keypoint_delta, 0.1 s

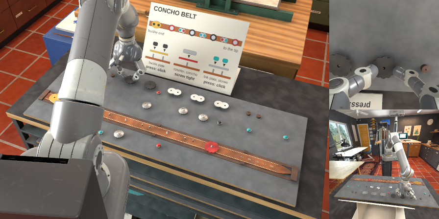R -140 913 1065, 0 100 0, -93 0 37, 27, tips 0 -24 176, 30 113 166, 0 27 178, -30 112 167. Base. Camera 958, 0 73 69, 100 -1 0

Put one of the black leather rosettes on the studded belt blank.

R499495500486500505514500494t500505498i500492505m500492498r500495503 B500500500
